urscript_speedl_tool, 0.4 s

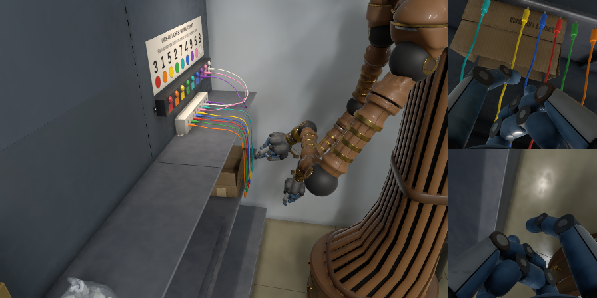R 322 1260 1603, -29 95 9, 68 27 -68, 0, tips 0 28 137, 20 1 179, 0 -24 92, -20 0 178. L 131 823 1413, -74 61 28, 35 71 -61, 0, tips 0 -29 136, 18 0 179, 0 26 89, -17 0 178. Base. Camera 1641, -2 48 88, 100 5 0

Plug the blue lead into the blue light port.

speedl(in_tool([0.000, 0.000, 0.000, 0.00, 0.00, 0.00]), a=5) # right
rq_move(255) # right
set_thumb([0.000, 0.000, 0.000]) # right
set_index([0.000, 0.000, 0.000]) # right
set_middle([0.000, 0.000, 0.000]) # right
set_ring([0.000, 0.000, 0.000]) # right
speedl(in_tool([0.029, 0.127, 0.097, -0.01, 0.05, -0.69]), a=5) # left
rq_move(255) # left
set_thumb([0.000, 0.000, 0.000]) # left
set_index([0.000, 0.000, 0.000]) # left
set_middle([0.000, 0.000, 0.000]) # left
set_ring([0.000, 0.000, 0.000]) # left
set_base([0.000, 0.000, 0.000])
